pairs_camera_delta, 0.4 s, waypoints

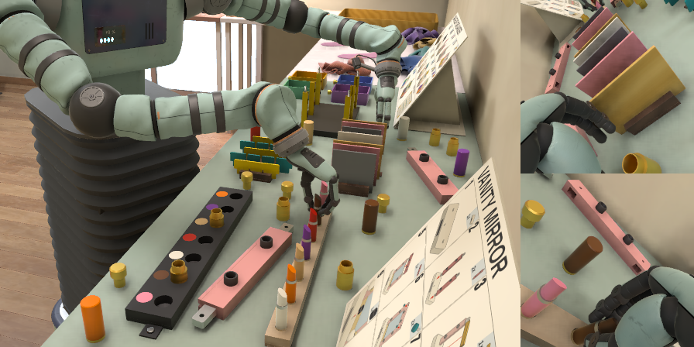R 104 60 931, -1 90 43, 87 23 -45, 8, tips 12 27 105, 20 47 106, 5 49 105. L 302 -129 1304, -1 90 44, 8 -43 90, 49, tips 12 -8 104, 20 -70 105, 5 -70 106. Base. Camera 513, 1 -90 -43

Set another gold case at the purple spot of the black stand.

R: position x=+0 y=-3 z=-2 grip=-8 thumb thumb_x=+1 thumb_y=+10 thumb_z=-3 index index_x=-1 index_y=-5 index_z=-1 middle middle_x=+0 middle_y=-4 middle_z=-2 | L: position x=+0 y=+0 z=+0 grip=+1 thumb thumb_x=+0 thumb_y=+1 thumb_z=+0 index index_x=+0 index_y=+0 index_z=+0 middle middle_x=+0 middle_y=+0 middle_z=+0 | base forward=+0 left=+0 turn_left=+0.0
